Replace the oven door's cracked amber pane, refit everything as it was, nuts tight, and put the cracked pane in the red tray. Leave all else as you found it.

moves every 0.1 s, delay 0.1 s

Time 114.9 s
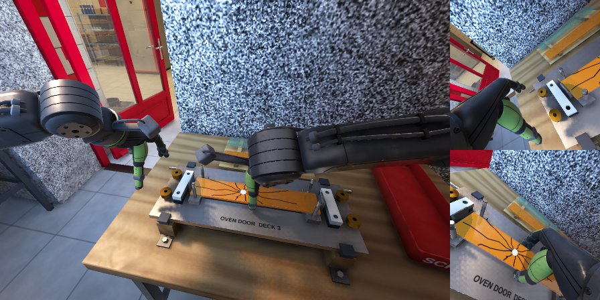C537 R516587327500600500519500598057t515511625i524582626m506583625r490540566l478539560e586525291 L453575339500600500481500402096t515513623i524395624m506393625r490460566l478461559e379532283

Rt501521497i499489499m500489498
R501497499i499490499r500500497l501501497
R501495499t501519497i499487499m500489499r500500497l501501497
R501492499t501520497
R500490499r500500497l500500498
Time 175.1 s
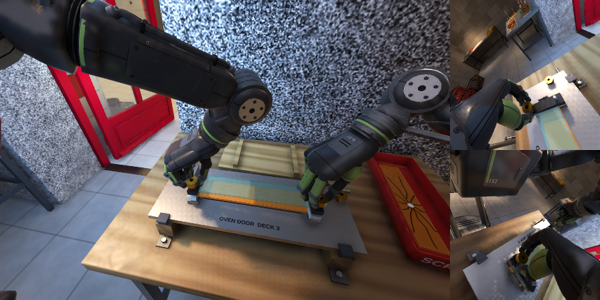C537 R546575312500600500402500481019t515527624i524562625m506561625r490543556l478541551e619543266 L480573325499600500599500488019t515471624i524437626m506438625r490458556l478459551e439497299

R499499500500550500500e516491465 L498500499500551499500m499504499r499499500
R499499500500549500500 L498500500500550500500e465503493
R499498500500547500500 L499500499500547500500
R500499500500546500500e501483485 L499500499500545499500
R499499500500545501500 L499500499499545499500
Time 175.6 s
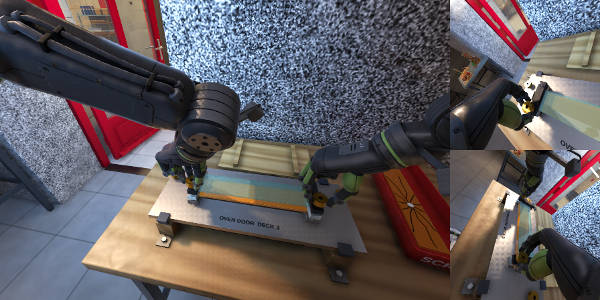C536 R546575312500600500419500559019t514528624i524562625m506562625r490543556l478541551e624538254 L480573326499600500559501419019t516471624i524436626m505438625r490457556l478458551e423498297

R499498500500545500500 L499500499500545500500e451524495
R499498500500546500500 L499501499500546500500
R499499500500547500500 L499500499499547499500t500484495
R499499499499548500500e471466525 L499500499499547499500e456538491
R499499499499548500500t504517496 L499500499500547499500
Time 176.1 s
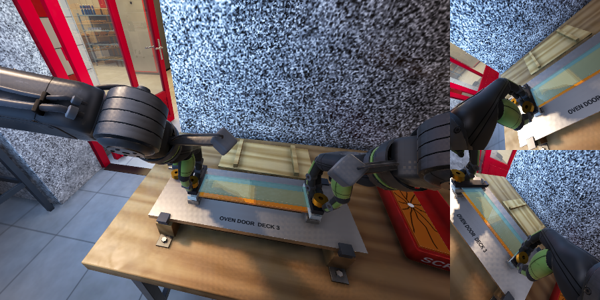C537 R547575312500600500501500600019t513528624i524562625m506562625r490543556l478541551e616522259 L480573326500600500468500405019t515471624i524436626m505438625r489457556l478458551e393517293

R499499499500546500500e460467527 L499500499500545499500
R499499499500545500500e457467523 L500500499499544499500
R499499499499546500500 L500500499499545500500e490535510
R499499499499546500500t505517495 L500500499499546500500e498541520
R498499499499548500500e456478515 L499500500499548500500e507535523
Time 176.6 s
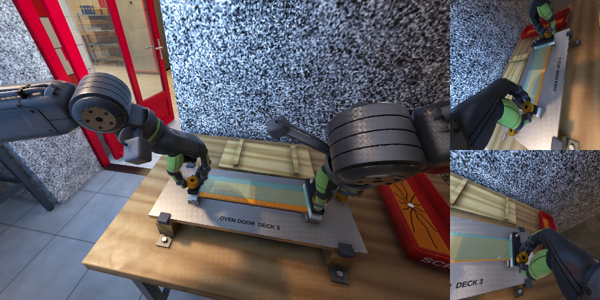C537 R547574312500600501577499564019t513528624i524562625m506562625r490543556l478541551e595507272 L480573326500600501407500463019t514470624i524436626m505437625r489457556l478458551e386536296

R498500499499551500500e450473507 L499500499499550500500
R498499499499553500500e452476504 L499500499500553500500
R498499499499555501500e459485505 L499500499500555500500
R498499500499543501500 L500500499499543500500
R498499500500521501500 L500500499499521500500
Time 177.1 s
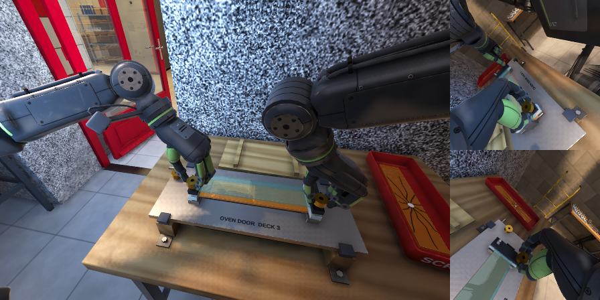C537 R547574312501600500598499482019t514528624i524562626m506562625r490543556l478541551e576497274 L480573326501600501412500547019t513470624i524436626m505437626r489457556l478458551e395542308

R499499499500506501500t506516495i498489496m500493497
hold
L499500499
R498499500499499501500t502508498i499494499m500497499 L499500499500499501500t502492498i499507498m500503499
R498499500499497501500t499500500i500500501m500500501 L499500499500497501500t501500500i500501500m500501500
